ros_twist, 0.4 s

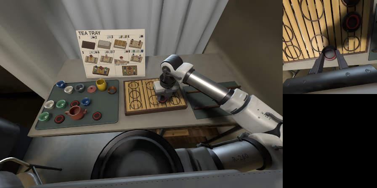R 569 -141 92, 0 0 -100, 14 -99 0, 36. Base. Camera 242 -5 602, 58 -4 -82, -6 -100 0

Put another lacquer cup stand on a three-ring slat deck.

twist: {linear: {x: 0.023, y: -0.164, z: -0.035}, angular: {x: 0.00, y: 0.01, z: -0.32}}
gripper: {position: 0.031}
cmd_vel: {linear: {x: 0.000, y: 0.000}, angular: {z: 0.000}}
